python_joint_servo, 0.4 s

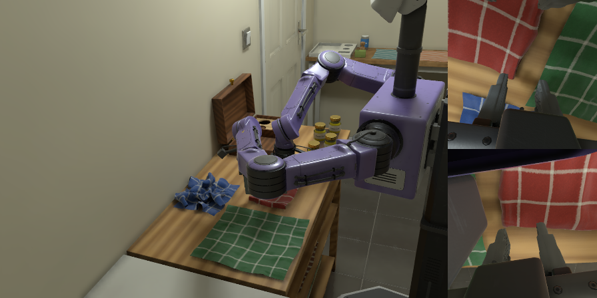R joints 110 -11 71 88 -46 -82 99, 360 151 873, 4 -1 -100, 30 -95 2, 38. L joints 91 56 84 114 -58 -102 -76, 455 198 870, -2 -3 -100, -26 97 -3, 39. Torso joints 689. Base. Camera -167 1277 1642, 50 -74 -45, -85 -53 -7
right.servo_j([1.927, -0.193, 1.234, 1.542, -0.810, -1.438, 1.722])
right.gripper.move(0.038)
left.servo_j([1.591, 0.982, 1.473, 1.986, -1.006, -1.778, -1.330])
left.gripper.move(0.039)
torso.move(0.689)
base.move(0.000, 0.000, 0.000)

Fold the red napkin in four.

right.servo_j([1.894, 0.047, 1.270, 1.765, -0.889, -1.476, 1.412])
right.gripper.move(0.039)
left.servo_j([1.644, 1.015, 1.440, 2.047, -0.998, -1.787, -1.070])
torso.move(0.688)
